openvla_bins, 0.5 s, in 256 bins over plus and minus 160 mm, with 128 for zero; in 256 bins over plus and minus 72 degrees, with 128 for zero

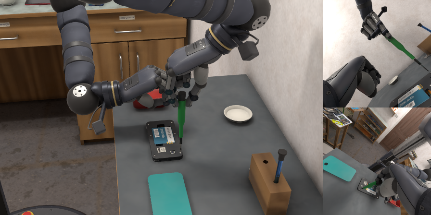R 44 -12 853, -5 79 61, -100 -1 -7, 1, tips 14 38 124, 15 62 125, 7 45 62, -10 43 56, -21 40 52. L 41 -23 985, 85 29 44, -51 69 52, 0, tips 21 -44 81, 17 -48 124, 6 -44 74, -10 -40 66, -23 -38 60. Base. Camera 1489, -1 -83 -56

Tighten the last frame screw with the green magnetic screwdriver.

128 129 130 128 115 119 0 128 128 128 128 128 128 128 128 128 128 128 128 128 128 128 128 128 128 128 128 128 0 128 128 128 128 128 128 128 128 128 128 128 128 128 128 128 128 128 128
